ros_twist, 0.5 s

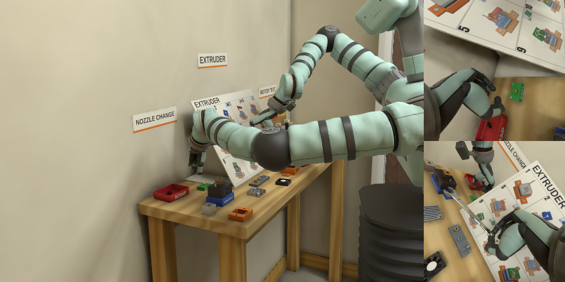R 502 -137 123, -1 0 -100, 99 10 -1, 0, tips 15 29 91, 15 49 92, 5 29 64. L 675 1 52, 10 4 -99, -59 80 -3, 7, tips 15 -25 91, 15 -54 92, 5 -37 62. Base. Camera 295 1050 404, 29 -93 -22, -96 -29 -4

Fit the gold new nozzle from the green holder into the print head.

right_twist: {linear: {x: 0.000, y: -0.001, z: 0.000}, angular: {x: 0.00, y: 0.00, z: 0.00}}
right_gripper: {position: 0.000}
right_thumb: {thumb_x: 0.000, thumb_y: 0.000, thumb_z: 0.000}
right_index: {index_x: 0.000, index_y: 0.000, index_z: 0.000}
right_middle: {middle_x: 0.000, middle_y: 0.000, middle_z: 0.000}
left_twist: {linear: {x: -0.031, y: -0.029, z: -0.035}, angular: {x: -0.08, y: 0.17, z: 0.25}}
left_gripper: {position: 0.007}
left_thumb: {thumb_x: 0.000, thumb_y: 0.000, thumb_z: 0.000}
left_index: {index_x: 0.000, index_y: 0.000, index_z: 0.000}
left_middle: {middle_x: 0.000, middle_y: 0.000, middle_z: 0.000}
cmd_vel: {linear: {x: 0.000, y: 0.000}, angular: {z: 0.000}}
